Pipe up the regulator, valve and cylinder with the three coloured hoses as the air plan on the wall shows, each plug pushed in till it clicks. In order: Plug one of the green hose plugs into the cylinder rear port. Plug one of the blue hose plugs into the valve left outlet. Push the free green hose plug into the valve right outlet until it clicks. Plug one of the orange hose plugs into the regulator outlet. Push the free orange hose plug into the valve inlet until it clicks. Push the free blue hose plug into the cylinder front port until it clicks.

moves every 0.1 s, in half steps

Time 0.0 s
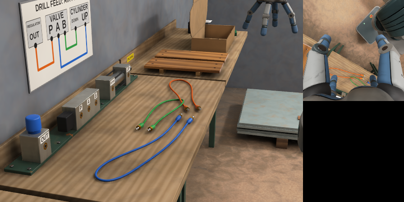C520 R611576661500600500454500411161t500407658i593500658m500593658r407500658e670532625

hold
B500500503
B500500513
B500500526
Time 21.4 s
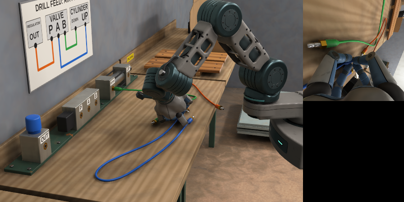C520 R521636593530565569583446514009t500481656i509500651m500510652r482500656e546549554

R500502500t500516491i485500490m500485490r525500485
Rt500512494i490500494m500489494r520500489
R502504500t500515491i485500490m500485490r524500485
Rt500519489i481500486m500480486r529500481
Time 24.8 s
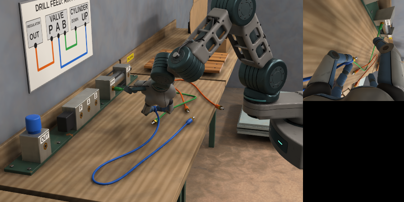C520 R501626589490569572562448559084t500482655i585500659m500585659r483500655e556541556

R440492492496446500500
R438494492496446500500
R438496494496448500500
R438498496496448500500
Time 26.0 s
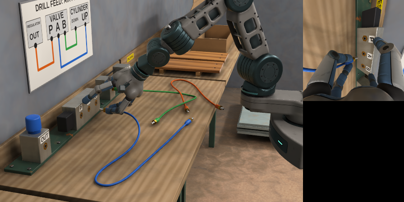C520 R461626585437575521471452583084t500482655i585500659m500585659r483500655e560537584

R486504503
hold
R500500502500500500500
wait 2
R500502500
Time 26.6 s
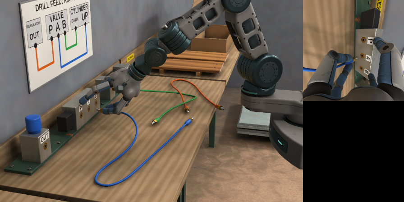C520 R459626586436574519469453583084t500482655i585500659m500585659r483500655e559537584

R496500502
R492500503
R490498503500498502500
R488498503
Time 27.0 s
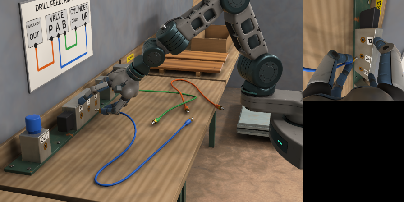C520 R458626586436574519469453583084t500482655i585500659m500585659r483500655e558538585

R490498505
R490498505
R490498503
R490498503
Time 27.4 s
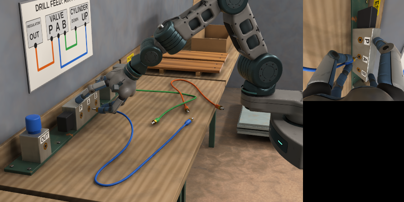C520 R456626587435574518469452582084t500482655i585500659m500585659r483500655e556538585

R490500503502498502500
R490500503
R492502505
R494502506
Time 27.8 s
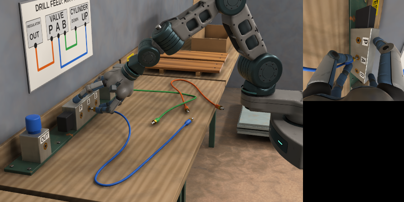C520 R453626588434573519469451582084t500482655i585500659m500585659r483500655e555539585

R496504506
R496504504
R496504504
R494502504
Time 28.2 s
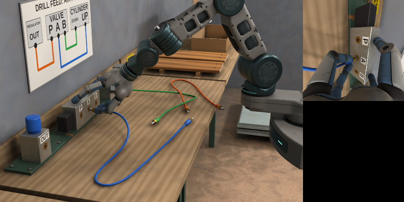C520 R452627589434573519469451582084t500482655i585500659m500585659r483500655e554540585

R492498503
R492498501
hold
R494500502
